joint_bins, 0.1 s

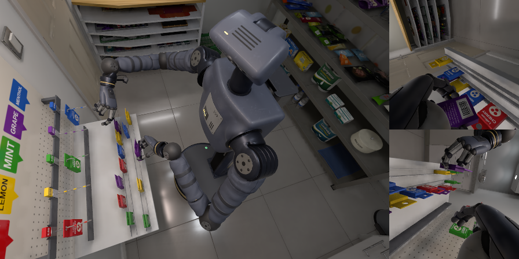R joints 29 50 -19 108 91 -66 -104, 555 -215 238, 76 24 -61, -37 93 -9, 75, tips 15 2 124, 24 92 125, 7 92 125, -10 41 66, -22 39 59. L joints 25 22 -60 129 12 -70 -54, 427 -31 143, 84 -1 -55, 19 94 27, 47, tips 15 -15 124, 24 -77 125, 6 -77 126, -10 -41 57, -22 -41 52. Torso joints 739. Base. Camera 346 311 948, -23 -42 -88, -94 31 9

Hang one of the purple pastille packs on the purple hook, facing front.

127 128 127 129 134 123 115 200 128 128 128 128 128 128 128 128 128 128 128 128 128 128 128 140 125 129 129 145 117 120 88 128 128 128 128 128 128 128 128 128 128 128 128 128 127 127 128 128 128 128
